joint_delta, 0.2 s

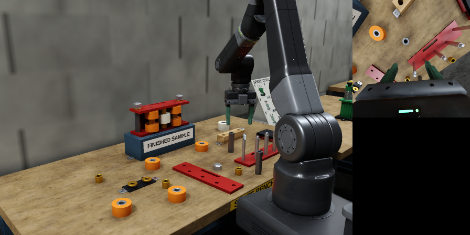R joints 11 33 93 0 53 15, 494 -152 150, 0 -1 -100, -43 -90 0, 74. Torso joints 510. Base. Camera -455 660 504, 84 -47 -26, -49 -87 -1

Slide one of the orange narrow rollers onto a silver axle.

R435507509504484563500 B500500500
